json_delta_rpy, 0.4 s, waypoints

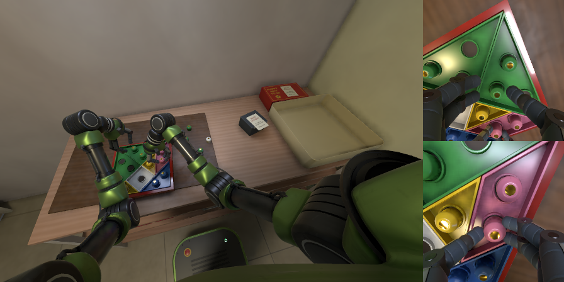R 535 130 53, 0 0 -100, 33 -95 0, 22, tips 0 -20 145, 12 19 147, -12 19 147. L 609 271 120, 0 0 -100, 82 -58 0, 33, tips 0 25 146, 12 -25 146, -12 -25 147. Base. Camera 106 -17 714, 58 -15 -80, -25 -97 0

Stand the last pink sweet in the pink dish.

{"right": {"position": {"x": -0.3, "y": 0.4, "z": 10.2}, "rotation": {"roll": -0.1, "pitch": 0.1, "yaw": -1.4}, "grip": 0.24, "thumb": {"thumb_x": 0.0, "thumb_y": -3.0, "thumb_z": 0.0}, "index": {"index_x": 0.0, "index_y": 4.0, "index_z": 0.0}, "middle": {"middle_x": 0.0, "middle_y": 4.0, "middle_z": 0.0}}, "left": {"position": {"x": 0.1, "y": -0.6, "z": 0.2}, "rotation": {"roll": -0.1, "pitch": 0.1, "yaw": -1.0}, "thumb": {"thumb_x": 0.0, "thumb_y": 0.2, "thumb_z": 0.0}, "index": {"index_x": 0.0, "index_y": -0.6, "index_z": 0.9}, "middle": {"middle_x": 0.0, "middle_y": 0.6, "middle_z": 0.0}}, "base": {"forward": 0.0, "left": -0.1, "turn_left": 0.0}}
